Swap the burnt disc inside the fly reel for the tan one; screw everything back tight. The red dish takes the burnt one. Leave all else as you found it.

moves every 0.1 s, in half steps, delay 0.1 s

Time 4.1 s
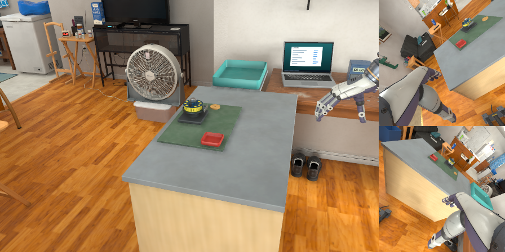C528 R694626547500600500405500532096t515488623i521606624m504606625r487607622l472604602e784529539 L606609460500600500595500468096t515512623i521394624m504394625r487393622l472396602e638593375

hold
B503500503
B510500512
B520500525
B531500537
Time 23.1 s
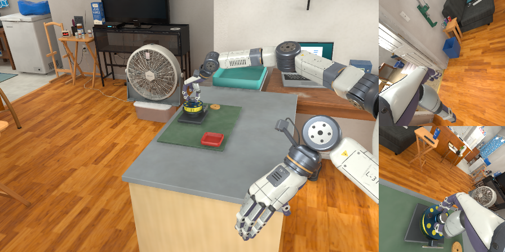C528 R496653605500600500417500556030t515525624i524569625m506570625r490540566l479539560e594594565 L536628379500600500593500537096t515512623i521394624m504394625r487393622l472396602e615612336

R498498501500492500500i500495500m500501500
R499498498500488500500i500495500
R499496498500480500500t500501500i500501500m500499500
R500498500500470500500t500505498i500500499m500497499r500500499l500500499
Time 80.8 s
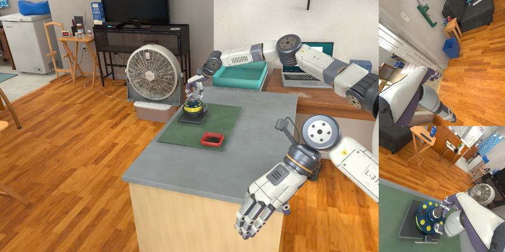C528 R499653608500600500419500558030t515525624i524571626m506569625r490540566l479539559e595587564 L536628380500600500593500537096t515512623i521394624m504394625r487393622l472396602e615612336

R486502489500468500500
R498502501500450500500i500499500
R502500504500440500500t500506500i500494500m500495500
R501500502500448500500t500508500i500490500
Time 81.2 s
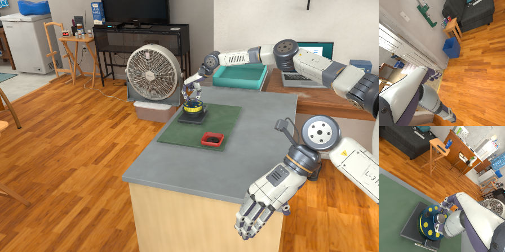C528 R496653606500600500406500533029t515525624i524568625m506569625r490540566l479539559e592592563 L536628379500600500593500537096t515512623i521394624m504394625r487393622l472396602e615612336

R499500498500460500500t500499500i500493500m500495500
R497500499500476500500i500498500
Rt500507498i500501499m500497498
Rt501514497i499499499m500497498r500500497l500500498
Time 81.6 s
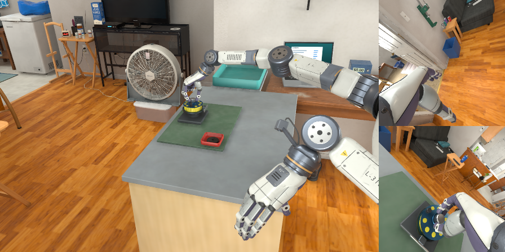C528 R496653606500600500400500509024t515524625i524561625m506564626r490540566l479539559e587597560 L536628379500600500593500537096t515512623i521394624m504394625r487393622l472396602e615612336

Rt501518496i499496499m500496498
R500498500501502502500t501520494i499494498m500494497r500500497l500500497
R498500501500506500500t502529490i498488496m499488495r500500497
R498500501500514500500t502534486i498486494m499485493r500500497l501501498
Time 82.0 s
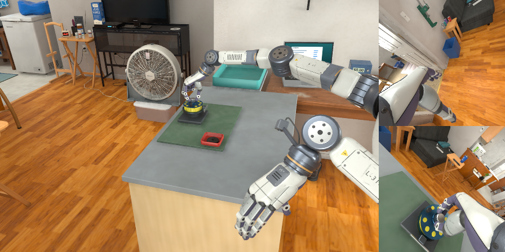C528 R497654606500600500401500510020t516528624i523562625m506564625r490540563l479540557e588597560 L536628379500600500593500537096t515512623i521394624m504394625r487393622l472396602e615612336

R498498501500526500500i498486495r500500497l501501498
R498498501501536502500t503534486m500485494r500500497l501501498
R499498503501542502500l500500498
R499498503501544502500t506534486r500501497l500500498
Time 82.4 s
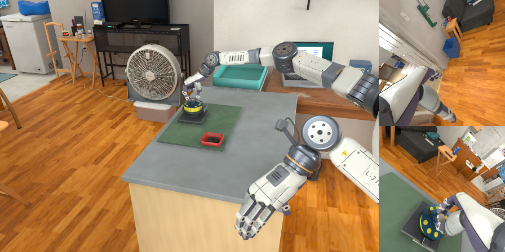C528 R496654605500600500405500530019t512528624i524560624m506564625r490540560l479541554e591594563 L536628379500600500593500537096t515512623i521394624m504394625r487393622l472396602e615612336

R499498503502542499500e494468492
R499498503502542499500t509533486m499483492l500501498
R499498503500542500500
R499498503500540500500t510534486m498483492r499501499
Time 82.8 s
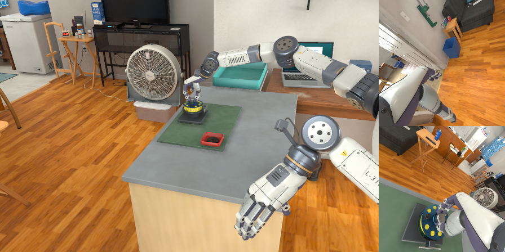C528 R496654605500600500418500557019t511529624i524560624m507565625r491541557l479541552e592588562 L536628379500600500593500537096t515512623i521394624m504394625r487393622l472396602e615612336

R501498502500530500500
R502498504502522499500t512534486m498482492r499501499
R500500500500500500500
Rt516534486r500501499
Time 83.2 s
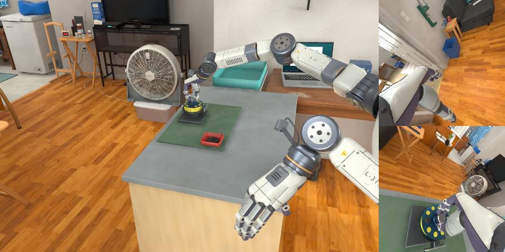C528 R496654605500600500430500571018t508529624i524558624m507565625r490542556l478541551e588584558 L536628379500600500593500537096t515512623i521394624m504394625r487393622l472396602e615612336

hold
hold
hold
R501500502500498500500t515531489i497490496m498483493
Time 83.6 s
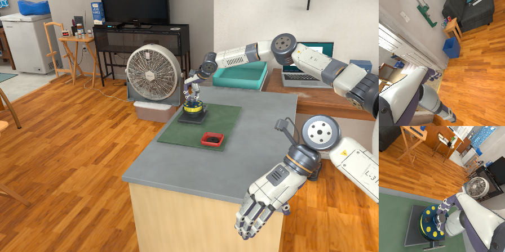C528 R496654605500600500427500568018t509529624i524559624m507565625r490542556l478541551e589585559 L536628379500600500593500537096t515512623i521394624m504394625r487393622l472396602e615612336

R501500502500494500500t507515496i499495498m499492497
R500498500t500499500i500501500m500501500
R500492500t500498500i500502500m501503500
R500470500t500496500i500504500m501504500
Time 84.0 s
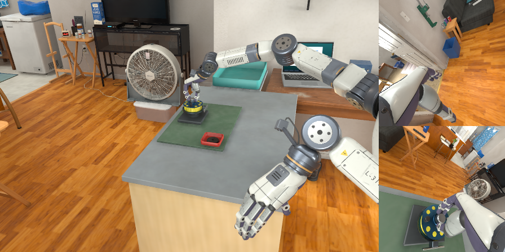C528 R496653605500600500425500566021t509527624i524560624m507566626r490542556l478541551e590585560 L536628379500600500593500537096t515512623i521394624m504394625r487393622l472396602e615612336

R504442498t501498500m500501500r500500501l500500501
R517424488t502495500i500506500m500505500r500499502
R530416478t503485500i500518501m499515500r500497503l501497503e546444511
R545424467t504484500i500519501m499515500r500499505l501498505e558430508
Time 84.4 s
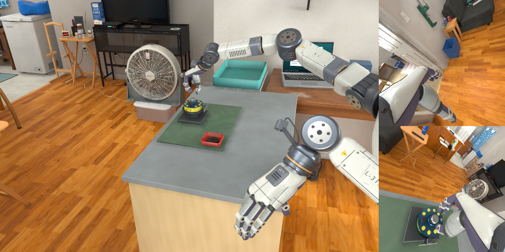C528 R498641604499600500425500566030t510523624i524566624m507571626r490542557l478541552e593581561 L536628379500600500593500537096t515512623i521394624m504394625r487393622l472396602e615612336

R556436463t503488500i500515500r500499504l500499503e566428506
R553452466t502495500i500507500l500500502e560440502
R541466474t501499500r500500502l500500502
R522482486t501500500r500500502
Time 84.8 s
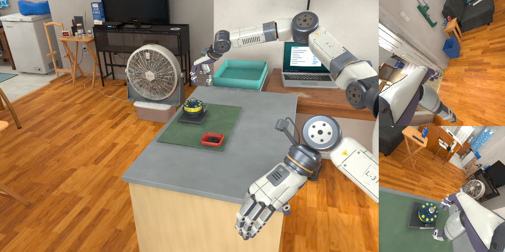C528 R509628597499600500425499567060t514509624i524584625m506584626r490540562l478539556e606566562 L536628379500600500593500537096t515512623i521394624m504394625r487393622l472396602e615612336

R507494495r500500502
Rr500500502l500500502
Rr500500502
Rr500500502
